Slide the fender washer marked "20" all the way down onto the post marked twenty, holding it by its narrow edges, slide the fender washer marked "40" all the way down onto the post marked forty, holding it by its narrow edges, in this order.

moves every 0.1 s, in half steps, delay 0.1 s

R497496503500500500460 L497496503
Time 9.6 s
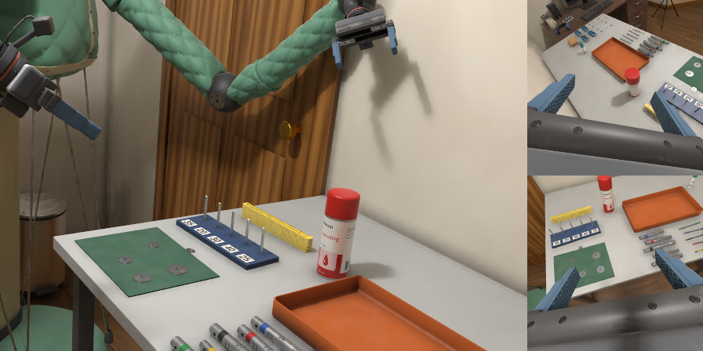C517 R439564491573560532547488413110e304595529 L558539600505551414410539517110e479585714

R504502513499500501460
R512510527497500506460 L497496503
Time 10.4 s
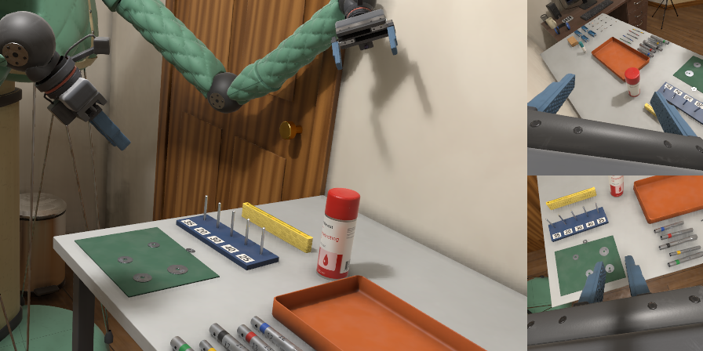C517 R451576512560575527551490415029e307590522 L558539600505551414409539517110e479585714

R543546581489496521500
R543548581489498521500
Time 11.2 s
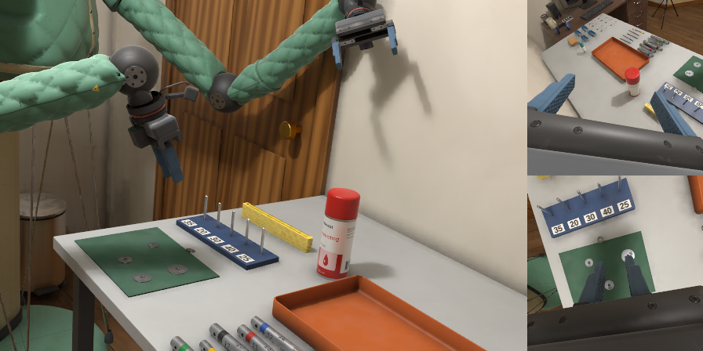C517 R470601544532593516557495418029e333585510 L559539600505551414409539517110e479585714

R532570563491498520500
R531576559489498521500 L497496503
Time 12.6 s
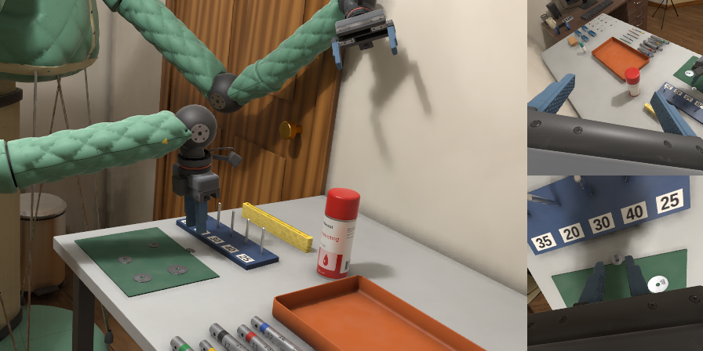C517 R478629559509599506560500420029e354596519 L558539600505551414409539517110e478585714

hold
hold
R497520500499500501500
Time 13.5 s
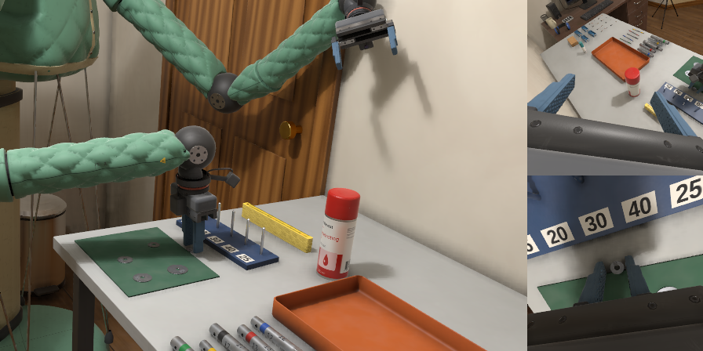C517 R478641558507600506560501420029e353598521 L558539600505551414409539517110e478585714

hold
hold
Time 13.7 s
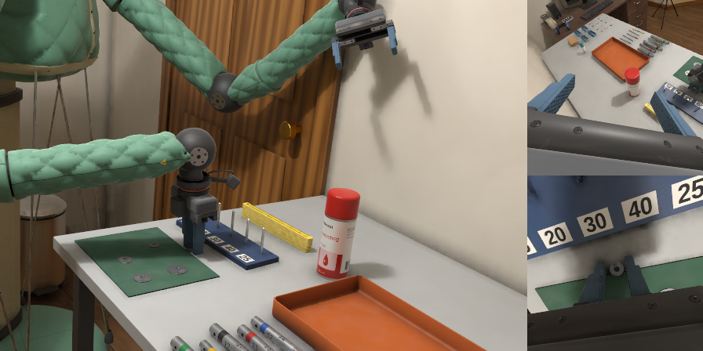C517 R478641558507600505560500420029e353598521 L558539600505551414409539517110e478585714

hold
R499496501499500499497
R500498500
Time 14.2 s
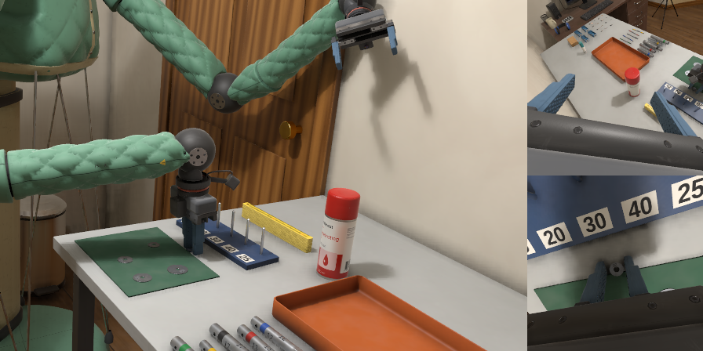C517 R478641558507600505560500420026e353598521 L558539600505551414409539517110e478585714

hold
R497496503500500500497
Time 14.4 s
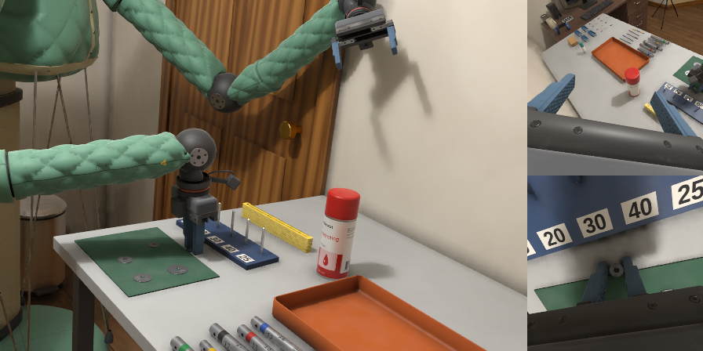C517 R478641558507600505560500420021e353598521 L558539600505551414409539517110e478585714

hold
R499498501500500500497
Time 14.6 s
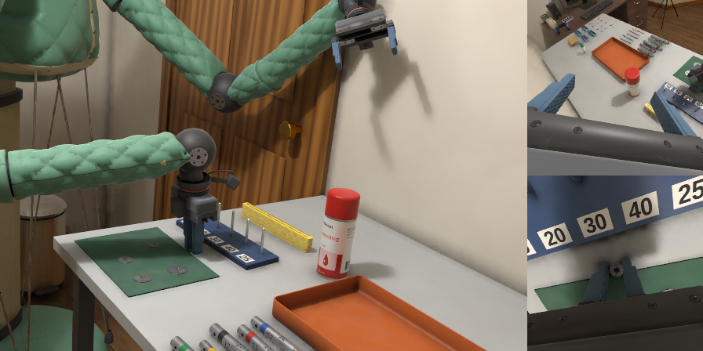C517 R478641558507600505560500420019e353598521 L558539600505551414409539517110e478585714

hold
R499498501500500500497
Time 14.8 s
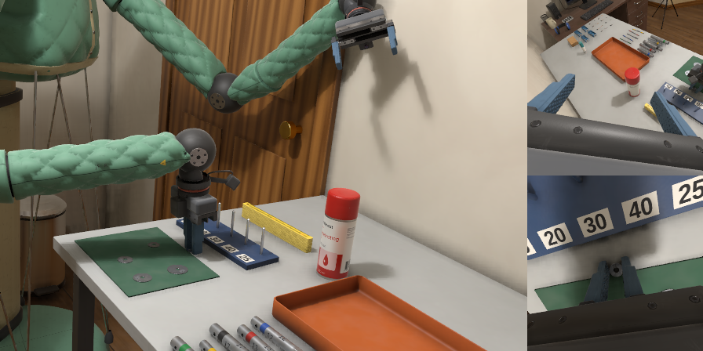C517 R478641558507600505560500420019e353598521 L558539600505551414409539517110e478585714

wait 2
R499486501500500500496
R500472503
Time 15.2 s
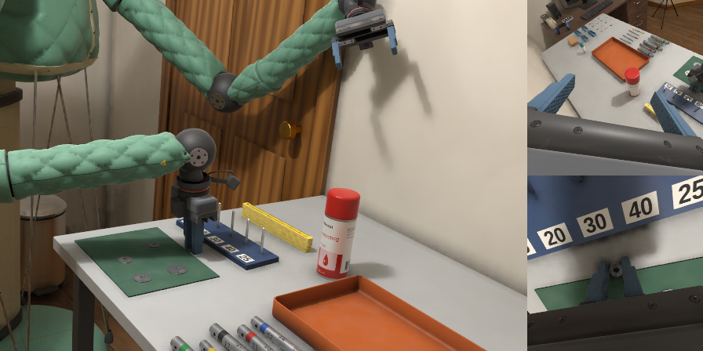C517 R478641558507600505560500420019e353598521 L558539600505551414409539517110e478585714

R503452509500500497500
R505436517503500494500
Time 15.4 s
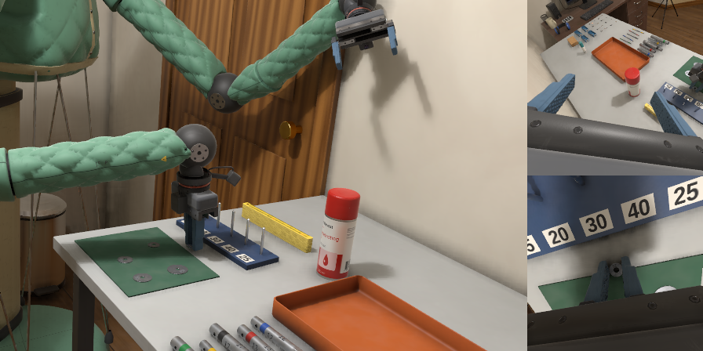C517 R478637559507600506560500420019e353598520 L558539600505551414409539517110e478585714

R510424534506500492500
R517424553507500490500e538508511
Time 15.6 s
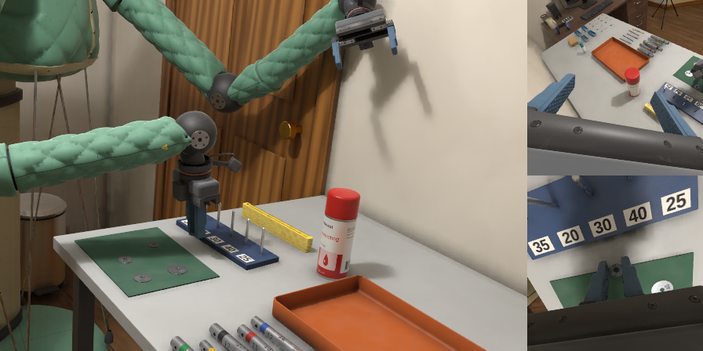C517 R479629562511599508560500420019e355598521 L558539600505551414409539517110e478585714

R526438569507502490500e547518521
R532454580507500490500
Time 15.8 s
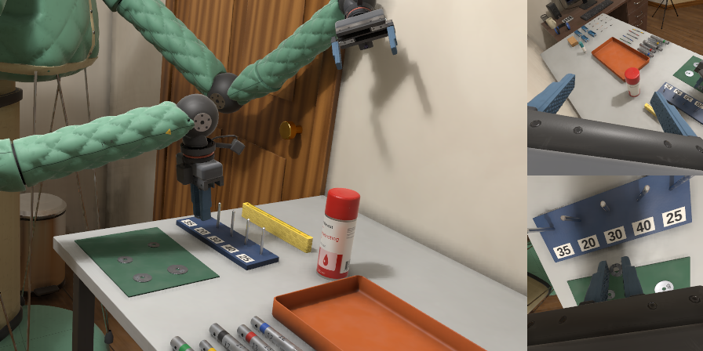C517 R483621571515598511559500419019e359599522 L558539600505551414409539517110e478585714

R531476583507500490500
R529490577507500490500
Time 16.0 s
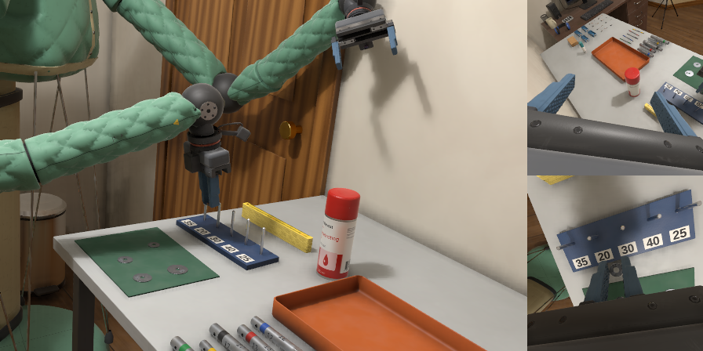C517 R486619577518598513559500419019e364603527 L559539600505551414409539518110e479585714

R522502562
R514506544504500496500
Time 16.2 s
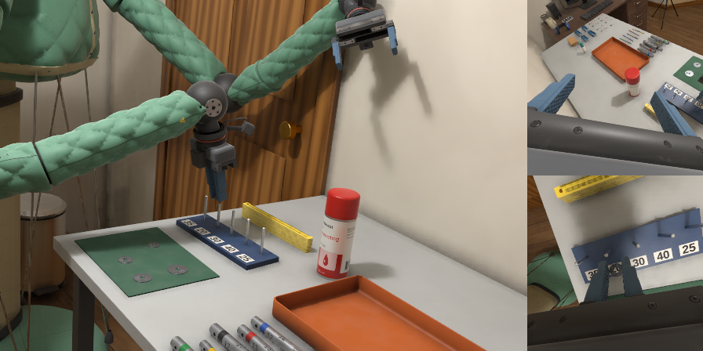C517 R488620584520597515559500420019e366606531 L559539600505551414409539517110e479585714

R506504524
hold
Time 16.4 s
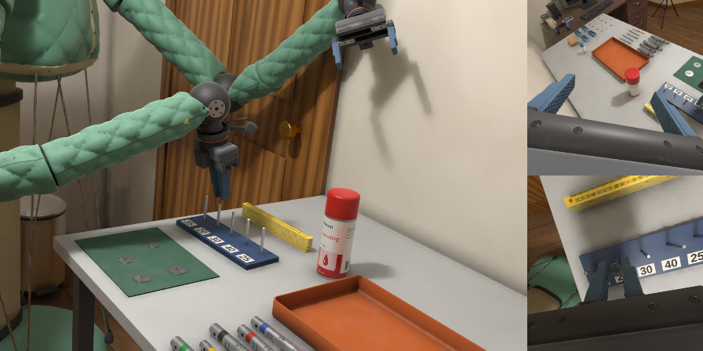C517 R489621587521597516559501419019e367607533 L558539600505551414409539517110e479585714

hold
hold
R501502501
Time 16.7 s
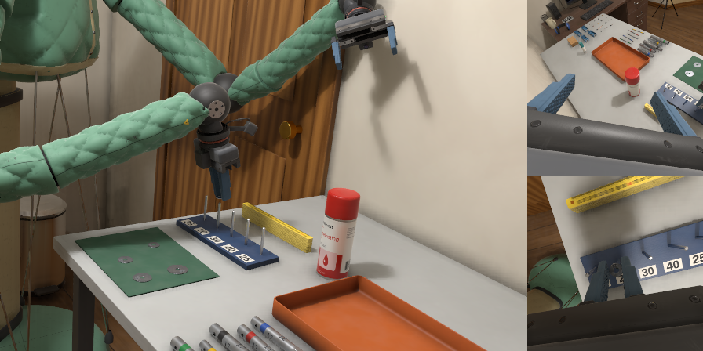C517 R489621587521597516559501419019e367607533 L558539600505551414409539517110e479585714

R501506501
R501508501
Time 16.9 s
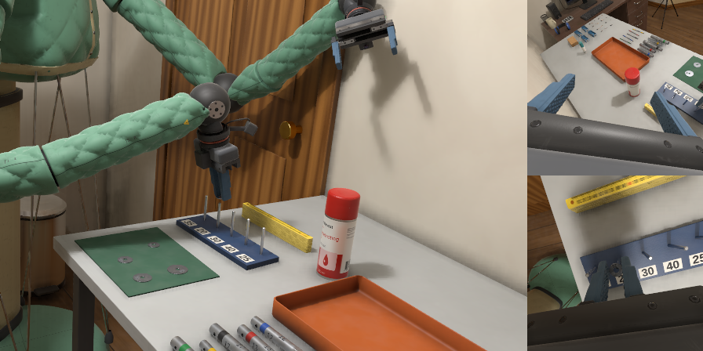C517 R490621587521597516559501419019e367608533 L558539600505551414409539517110e478585714

R499508501e501498499
R497510503e501498499
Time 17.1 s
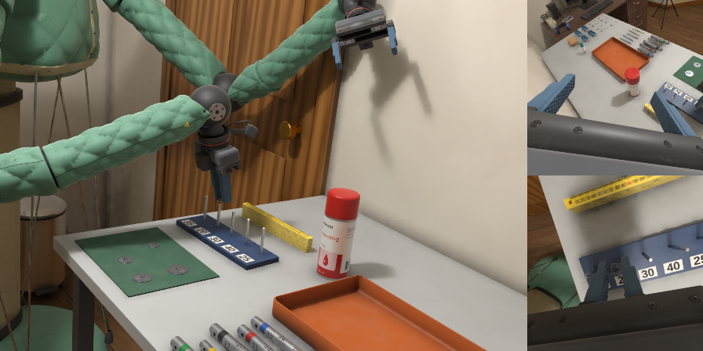C517 R490623587521597516559501419019e367607533 L558539600505551414409539517110e478585714

R497514503499500499500
R497520503
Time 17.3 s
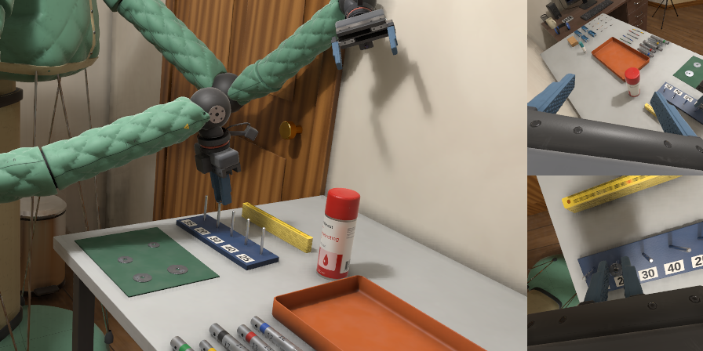C517 R490624587521597516559500419019e366607533 L558539600505551414409539517110e478585714

R499526501
R499532501e495524530
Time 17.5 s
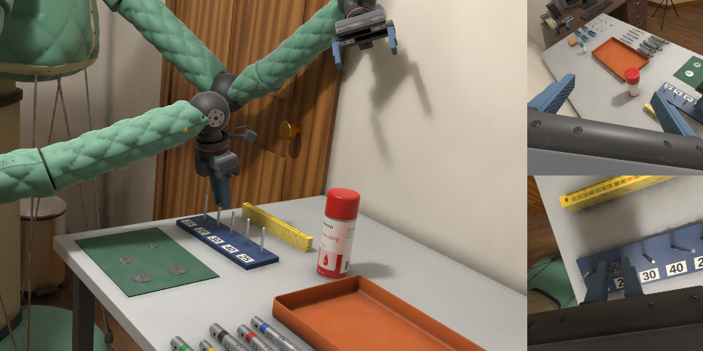C517 R490626587521596516559500419019e365608533 L558539600505551414409539517110e478585714

R500536503e492536546
R498534504e493530539
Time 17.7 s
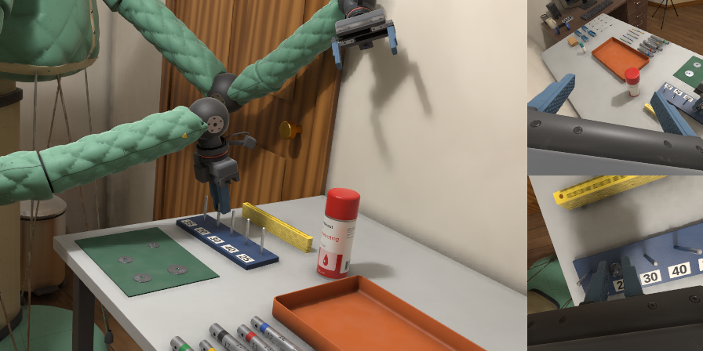C517 R490630587521596516559500419019e363612538 L558539600505551414409539517110e478585714

R499530501
R499522501e499514520
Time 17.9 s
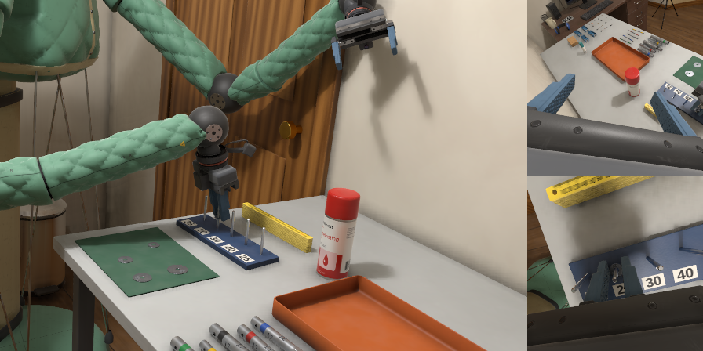C517 R490634587521596516559500419019e362613540 L558539600505551414409539517110e479585714

R499514501e501518527
R497508503e502520531
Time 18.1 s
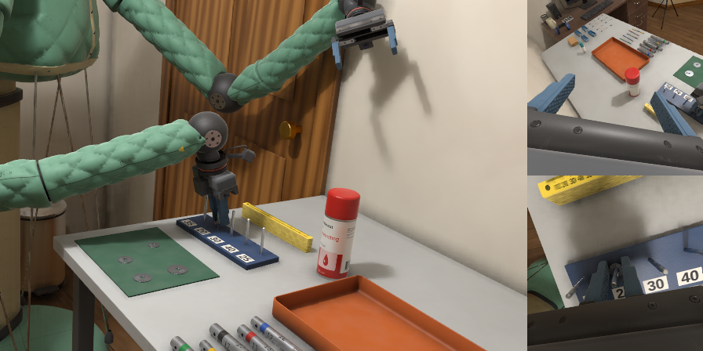C517 R490637587521596516559500419019e361615542 L558539600505551414409539517110e479585714

R500504503e505518528
Re507510519
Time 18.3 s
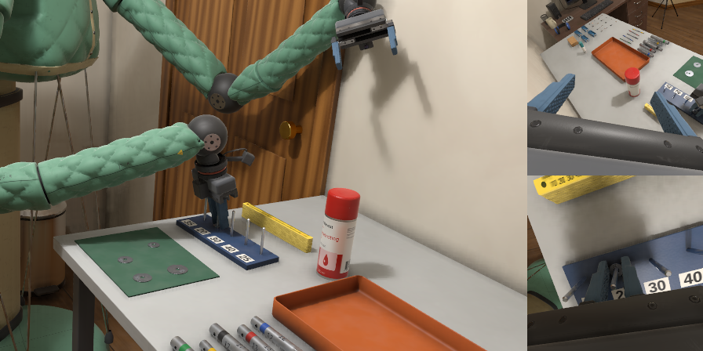C517 R490638587521596516559500419019e360617545 L558539600505551414409539517110e479585714

hold
hold
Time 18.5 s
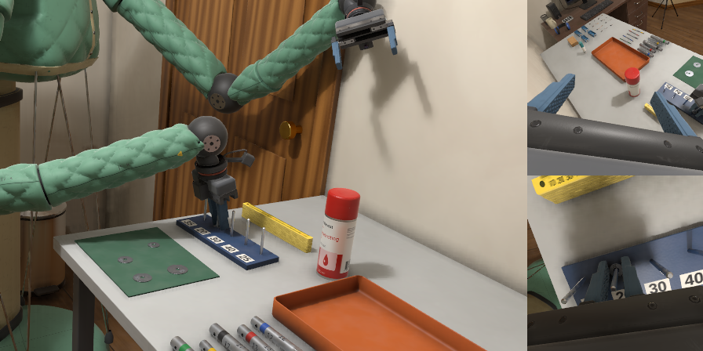C517 R490638587521596515559500419019e360617546 L558538600505551414409539517110e478585714

hold
R499496501500500500530
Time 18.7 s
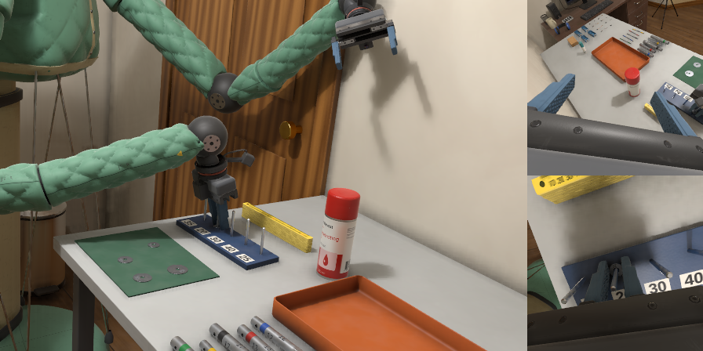C517 R490638587521596515559500419019e360617546 L558539600505551414409539517110e478585714

hold
hold
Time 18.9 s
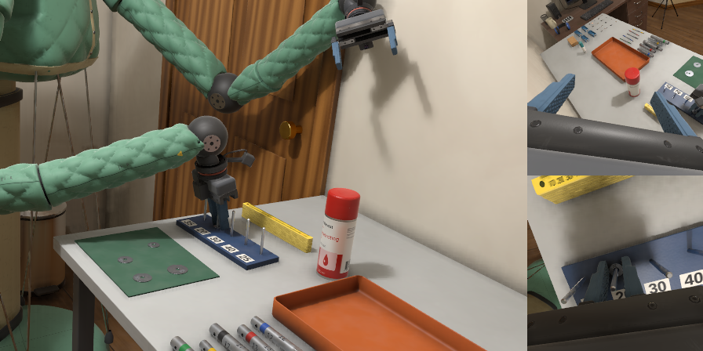C517 R490638587521596516559500419042e360617546 L558539600505551414409539517110e478585714

hold
hold
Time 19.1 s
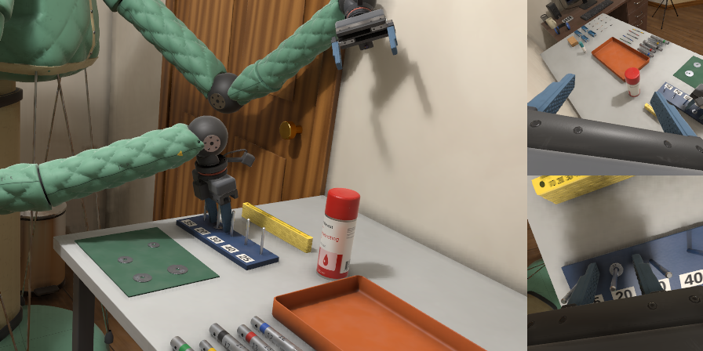C517 R490638587521596516559500419049e360617546 L558539600505551414409539517110e478585714

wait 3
R497478503
R497456503
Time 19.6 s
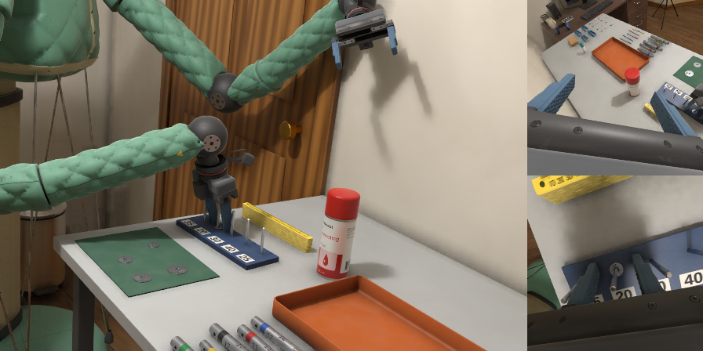C517 R490635587521596516559500419049e360617546 L558539600505551414409539517110e478585714

R499434501
R499420499
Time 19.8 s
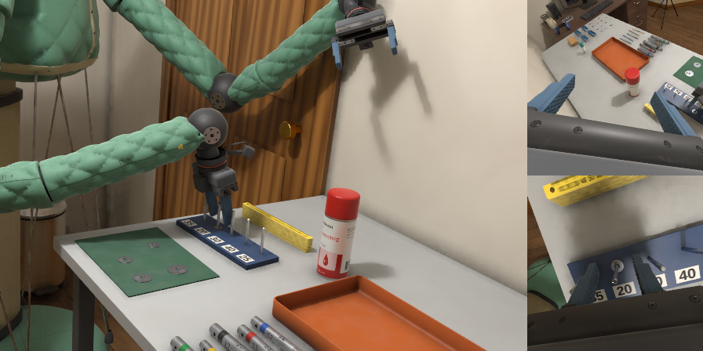C517 R490630587521596516559500419049e362617545 L558539600505551414409539517110e478585714

R492416480500502500500e529482478
R486420459e517476465
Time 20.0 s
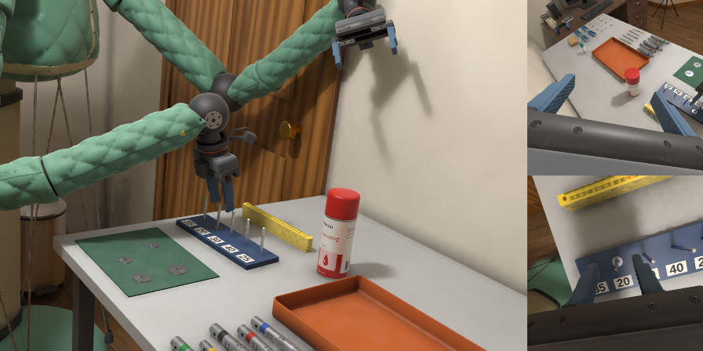C517 R489620584522596515558500419049e365615543 L559539600505551414409539517110e478585714

R479436431500504500500e496472457
R474458414500504500500e479474457
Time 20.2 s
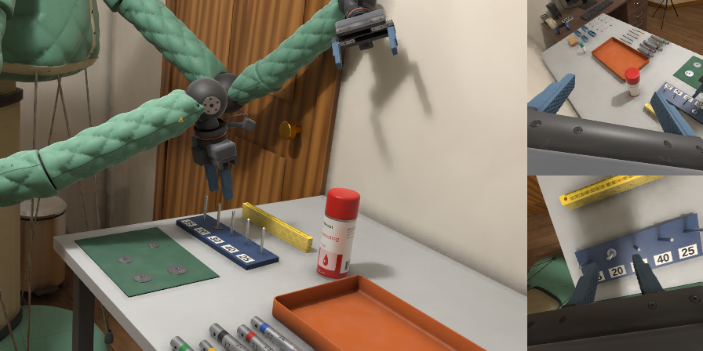C517 R487615578522596515558500418049e364612539 L558539600505551414409539517110e478585714

R470478404500506500500e465474456
R469488403e462474459
